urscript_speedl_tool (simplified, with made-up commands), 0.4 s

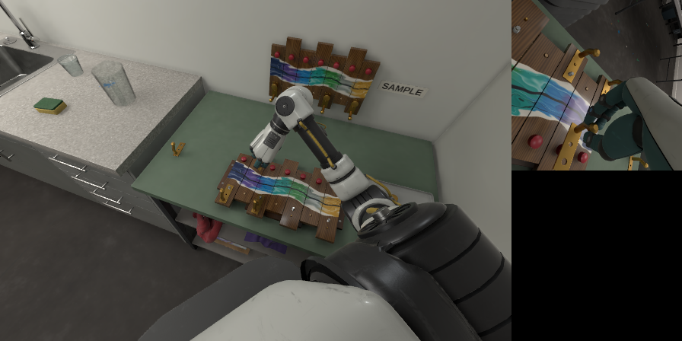R 21 561 446, -22 92 34, -51 19 -84, 7, tips 16 34 124, 24 56 126, 6 57 125, -10 43 55, -22 41 51. Base. Head -31 54. Camera 685, 0 81 59, 100 0 0

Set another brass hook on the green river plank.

speedl(in_tool([0.180, 0.091, -0.096, -0.20, 0.35, -0.18]), a=5)
rq_move(255)
set_thumb([0.000, 0.000, 0.000])
set_index([0.000, 0.000, 0.000])
set_middle([0.000, 0.000, 0.000])
set_ring([0.000, 0.000, 0.000])
set_little([0.000, 0.000, 0.000])
set_base([0.000, 0.000, 0.000])
set_head([0.00, 0.00])
